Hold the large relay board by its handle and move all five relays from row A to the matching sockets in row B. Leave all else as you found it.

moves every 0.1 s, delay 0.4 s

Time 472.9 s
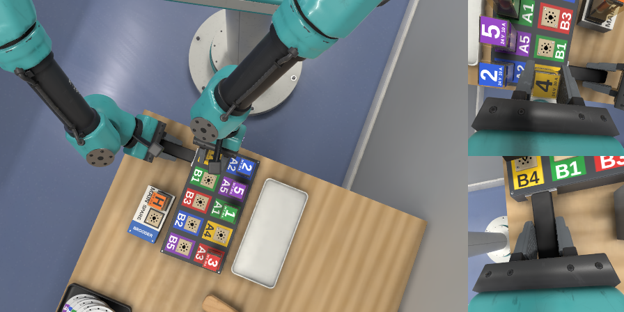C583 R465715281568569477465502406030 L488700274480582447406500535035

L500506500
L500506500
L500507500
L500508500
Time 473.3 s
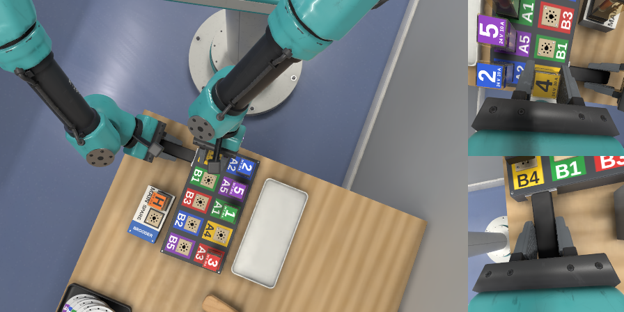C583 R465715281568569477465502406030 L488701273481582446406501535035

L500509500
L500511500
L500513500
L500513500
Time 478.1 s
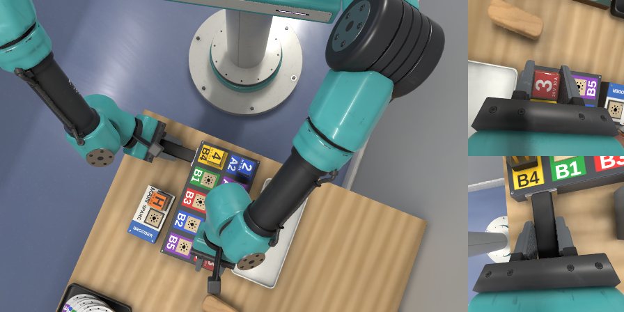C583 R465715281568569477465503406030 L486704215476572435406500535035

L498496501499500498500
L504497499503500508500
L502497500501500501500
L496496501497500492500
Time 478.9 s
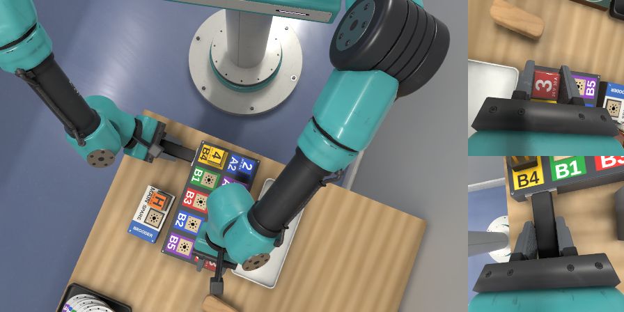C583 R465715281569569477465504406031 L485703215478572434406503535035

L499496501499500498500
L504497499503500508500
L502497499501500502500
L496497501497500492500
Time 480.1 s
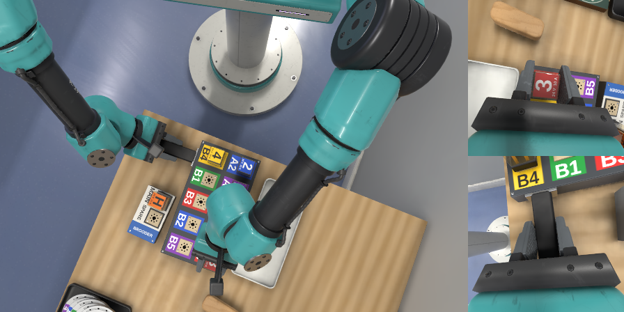C583 R465715281569569477465504406031 L485702215478572434406503535035

L499498501499500498500
L504497499503500508500
L502498500500500502500
L496498501496500491500
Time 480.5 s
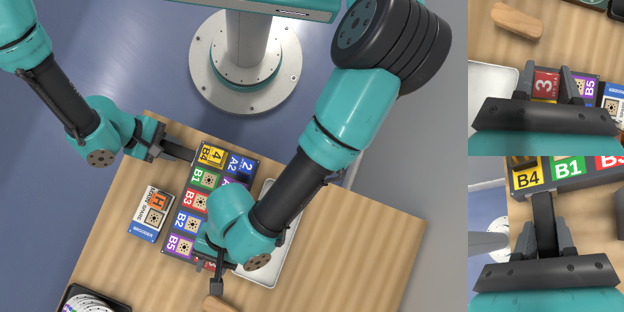C583 R465715281569569477465504406031 L485701215478572434406502535035

L498497500499500498500
L504497499503500508500
L502498500501500502500
L496498501496500491500
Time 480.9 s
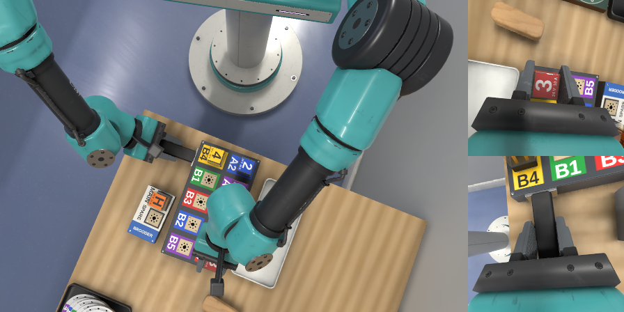C583 R465715281569569478465504406031 L485702215478572434406503535035

R500500501 L498498501498500496500
L503497499502500505500
R501500500 L504498499502500506500
hold
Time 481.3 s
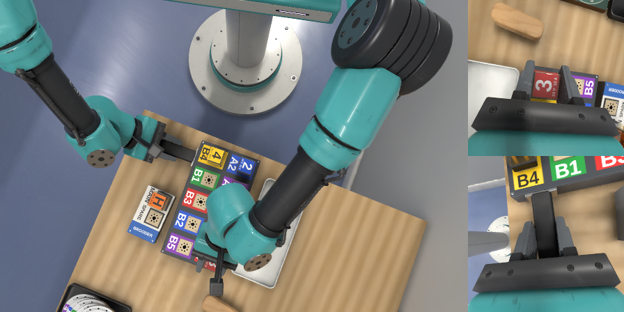C583 R465715281569569478465504406031 L485701215478572434406503535035

hold
hold
hold
hold
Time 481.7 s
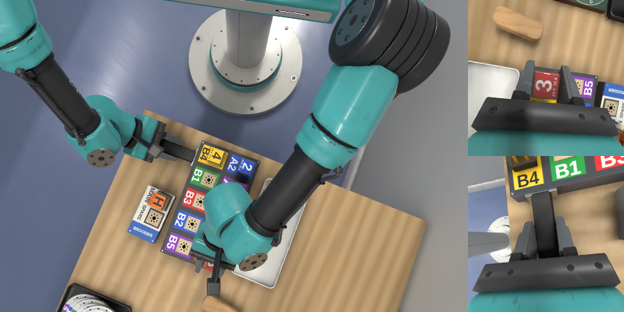C583 R465715281569569478465505406031 L486700215476572435406500535035

L500498500
L500496501
L499490504
L498486510
L495488521
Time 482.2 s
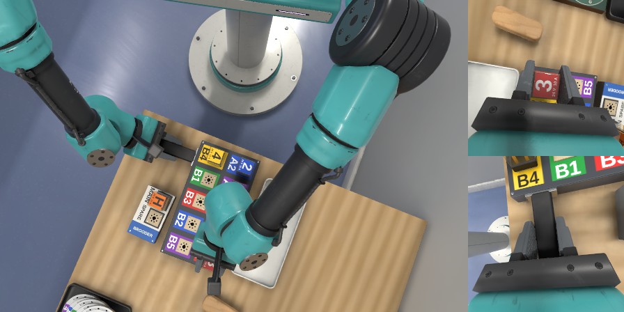C583 R465715281569569478465504406031 L486700215476572435406500535035

L492492532
L491496538
L490499540501500499500
L491501538
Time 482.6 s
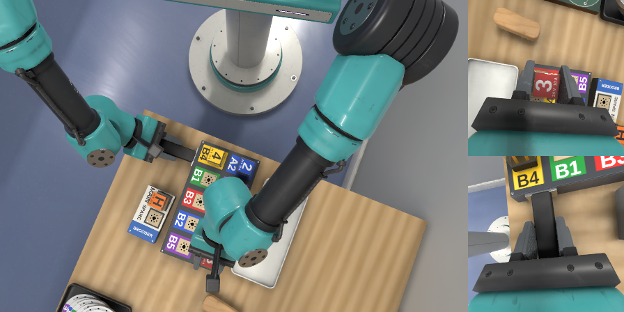C583 R465715281569569478465504406031 L485695220476572435406500535035

L491501536
L493504530
L494507523
L497511515
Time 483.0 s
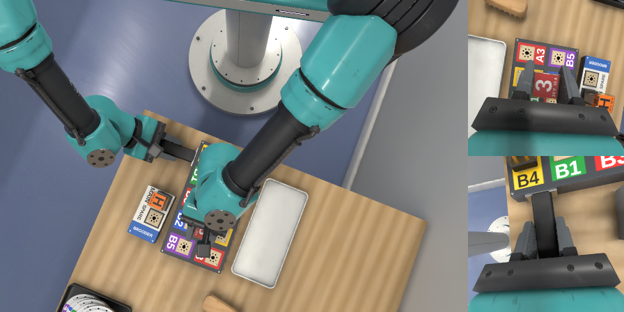C583 R465715281569569478465505406031 L480694236476572435406500535035

L498512508
L499507503
hold
hold
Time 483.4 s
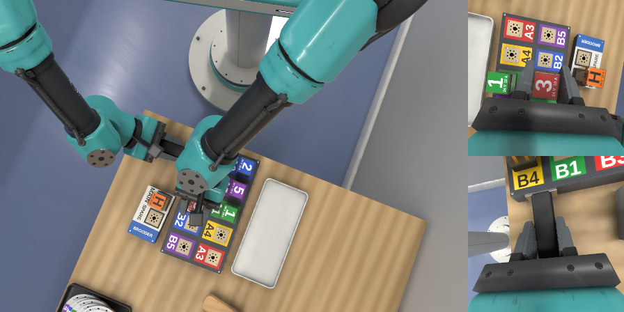C583 R465715281569569478465504406031 L478697246476572435406500535035

hold
L500501500
L501501499
L501502499
L501503500
L500505500
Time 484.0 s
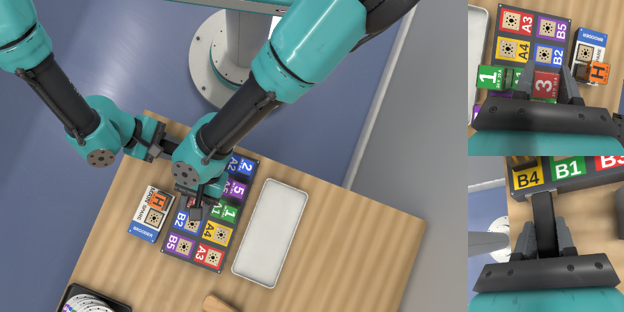C583 R465715281569569478465505406031 L478699247476572435406501535035

L500505500
L500505500
L500505500
L500507500
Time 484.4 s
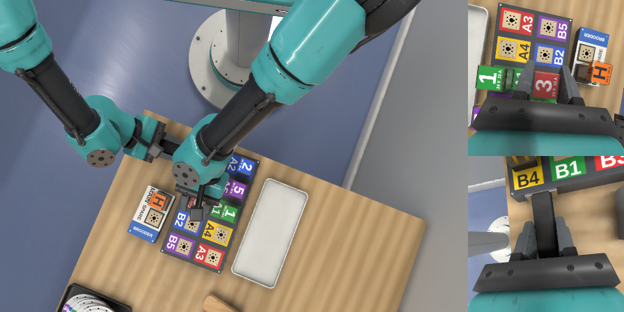C583 R465715281569569478465504406031 L478700247476572435406501535035

L500508500
L500509500
L499510500
L499511500
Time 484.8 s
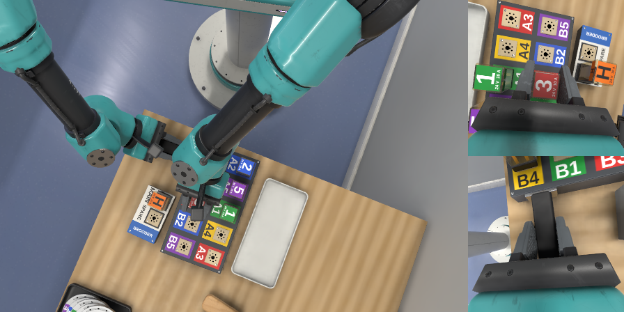C583 R465715281569569478465504406031 L478702247476572435406501535035

L500513500
L500513500
hold
hold
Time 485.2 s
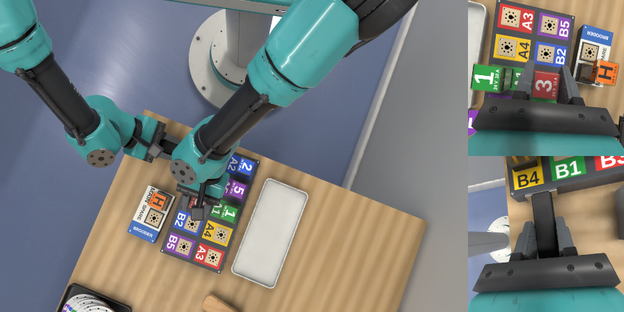C583 R465715281569569478465504406031 L478703247476572435406501535035

L499506500
L499503500501500499512
L499502500
L500500500500500500500
hold
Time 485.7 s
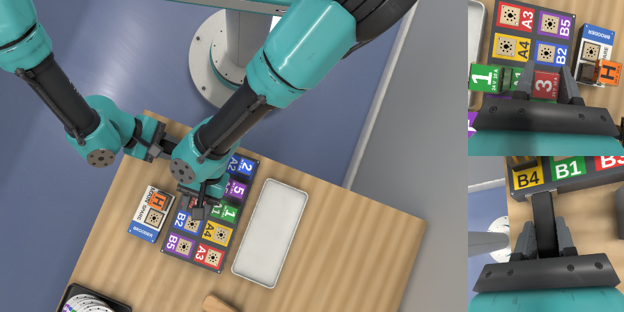C583 R465715281569569478465504406031 L478704247476572435406500535035

L500498500
L500490499
L500481500
L501472501
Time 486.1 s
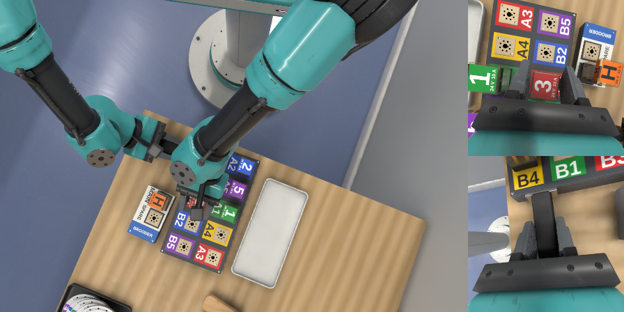C583 R465715281569569478465504406031 L478704247476572435406501535047

L504469503
L513475509502500500500
L523485517504500499503
L532493523505500498500
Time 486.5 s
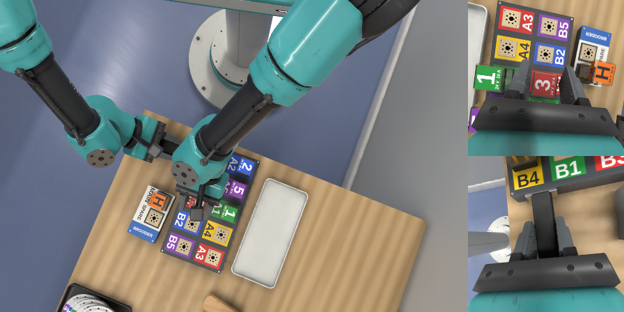C583 R465715281569569478465504406031 L478698247477572435406501535047

L537499527506500498500
L539502529506500498500
L537504527506500498500
L530511522505500498500
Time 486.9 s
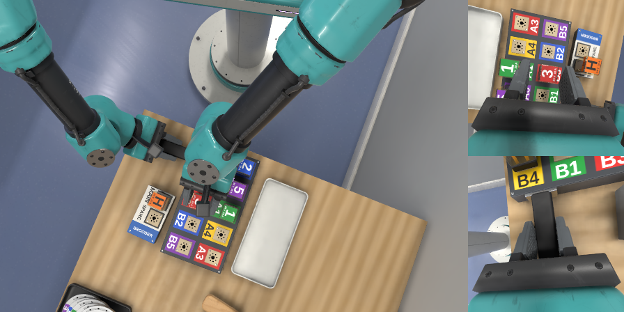C583 R465715281569569478465504406031 L485689252477575438406501535050

L520519515504500499500
L510527508
L504530503
L500526501
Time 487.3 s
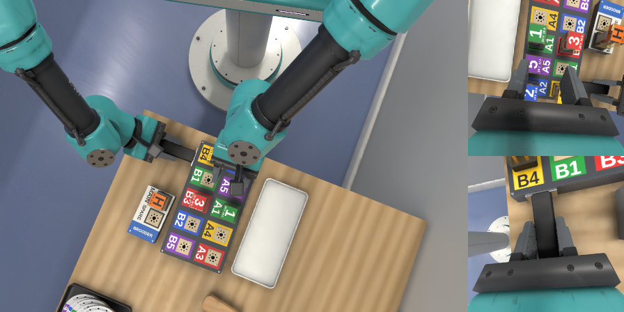C583 R465715281569569478465504406031 L501690264480580444406500535050

L500518500
L500509500
hold
hold
